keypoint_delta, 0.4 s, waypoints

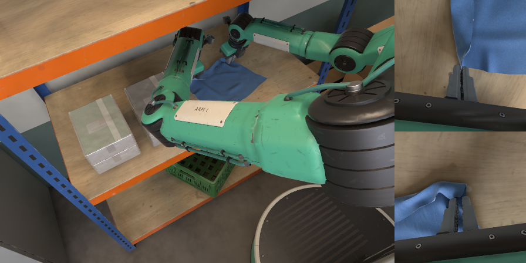R 80 795 932, -15 94 29, 82 -4 58, 8. L -84 751 796, -11 97 22, 50 25 -83, 1. Camera 1412, -6 81 58, 100 7 0

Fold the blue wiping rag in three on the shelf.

R497491500504500501496500496 L500500500498499504502501497
